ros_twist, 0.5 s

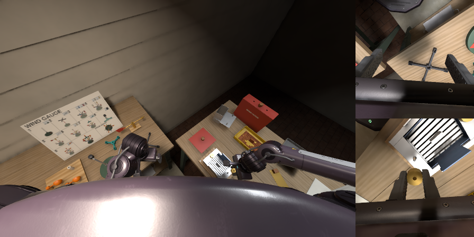R 246 -301 132, 0 0 -100, 100 3 0, 25. L 269 148 234, 0 0 -100, 0 100 0, 110. Base. Camera 122 0 844, 54 1 -84, 1 -100 0

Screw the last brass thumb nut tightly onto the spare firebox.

right_twist: {linear: {x: 0.000, y: 0.013, z: 0.003}, angular: {x: 0.01, y: 0.00, z: 0.13}}
right_gripper: {position: 0.015}
left_twist: {linear: {x: 0.000, y: 0.000, z: 0.000}, angular: {x: 0.00, y: 0.00, z: 0.00}}
left_gripper: {position: 0.110}
cmd_vel: {linear: {x: 0.000, y: 0.000}, angular: {z: 0.000}}
